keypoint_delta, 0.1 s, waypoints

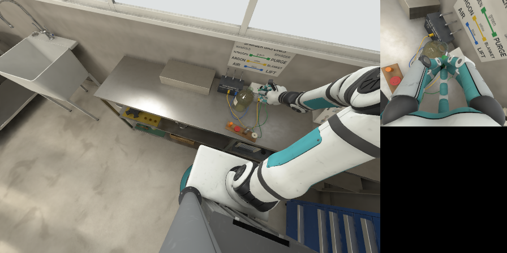R 435 609 492, -15 65 74, 97 23 0, 13, tips 0 -14 147, 14 -4 147, 9 11 147, -8 12 147, -14 -5 147. Base. Camera 908, 0 92 40, 100 0 0

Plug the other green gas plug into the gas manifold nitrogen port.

R427570494530497511521495503t500500500i500500500m500500500r497493498l505506497 B500499500
